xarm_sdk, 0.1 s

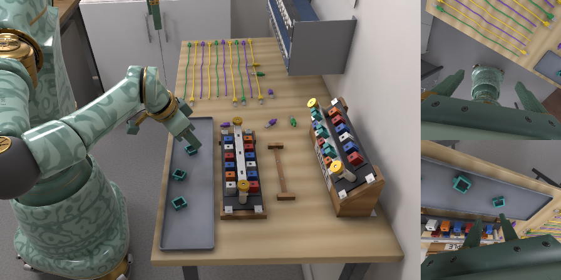R 464 -346 70, 43 10 -90, -25 97 -1, 37. L 457 49 228, 0 0 -100, 0 -100 0, 110. Camera 360 -968 625, 18 72 -67, 96 -27 -4
right.set_servo_cartesian([464.3, -346.1, 70.3, -179.2, 26.5, -165.3])
right.set_gripper_position(287)
left.set_servo_cartesian([456.7, 48.5, 227.6, -180.0, 0.1, 0.0])
left.set_gripper_position(850)

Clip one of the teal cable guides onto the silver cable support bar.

right.set_servo_cartesian([454.8, -323.6, 48.5, -180.2, 29.4, -163.7])
left.set_servo_cartesian([456.9, 48.3, 227.5, -180.0, 0.0, 0.0])
